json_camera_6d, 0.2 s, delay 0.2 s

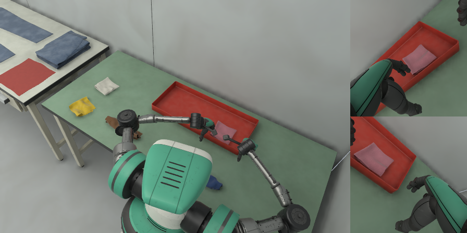R 348 187 1374, -3 65 76, 52 -64 57, 80, tips 15 -1 124, 24 94 125, 6 94 125, -10 40 66, -21 39 60. L 170 97 1450, -2 66 75, -64 57 -52, 80, tips 15 0 124, 24 -94 125, 6 -94 125, -10 -40 66, -21 -39 59. Base. Camera 1274, 3 -65 -76
{"right": {"position": [0.348, 0.187, 1.374], "rotation": [-0.856, -0.409, 0.318, 0.517, -0.641, 0.567], "gripper": 0.080, "thumb": [0.015, -0.001, 0.124], "index": [0.024, 0.094, 0.125], "middle": [0.006, 0.094, 0.125], "ring": [-0.010, 0.040, 0.066], "little": [-0.021, 0.039, 0.060]}, "left": {"position": [0.170, 0.097, 1.450], "rotation": [0.771, 0.487, -0.409, -0.636, 0.570, -0.520], "gripper": 0.080, "thumb": [0.015, 0.000, 0.124], "index": [0.024, -0.094, 0.125], "middle": [0.006, -0.094, 0.125], "ring": [-0.010, -0.040, 0.066], "little": [-0.021, -0.039, 0.059]}, "base": [0.000, 0.000, 0.000]}

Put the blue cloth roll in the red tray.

{"right": {"position": [0.348, 0.187, 1.374], "rotation": [-0.855, -0.408, 0.319, 0.517, -0.642, 0.566], "gripper": 0.081, "thumb": [0.015, -0.001, 0.124], "index": [0.024, 0.095, 0.125], "middle": [0.006, 0.095, 0.125], "ring": [-0.010, 0.040, 0.065], "little": [-0.021, 0.039, 0.060]}, "left": {"position": [0.169, 0.097, 1.451], "rotation": [0.772, 0.487, -0.409, -0.636, 0.571, -0.519], "gripper": 0.080, "thumb": [0.015, 0.000, 0.124], "index": [0.024, -0.095, 0.125], "middle": [0.006, -0.095, 0.125], "ring": [-0.010, -0.040, 0.066], "little": [-0.021, -0.039, 0.059]}, "base": [-0.084, 0.028, -0.008]}
